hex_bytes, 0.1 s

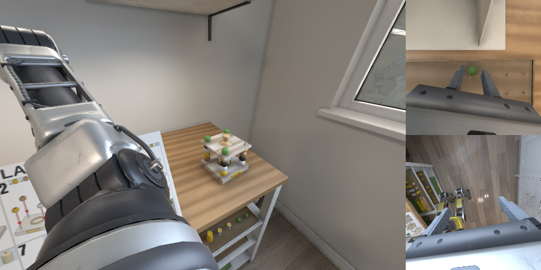R 399 19 -276, 0 100 0, 47 0 -88, 110. L -449 398 318, 11 91 -39, -96 0 -27, 38. Base. Head 62 30. Camera 465, 0 50 87, 100 0 0

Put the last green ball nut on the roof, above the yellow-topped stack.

8008008008008008000007FF7FF8077FC7FD7F7A76800800800800800
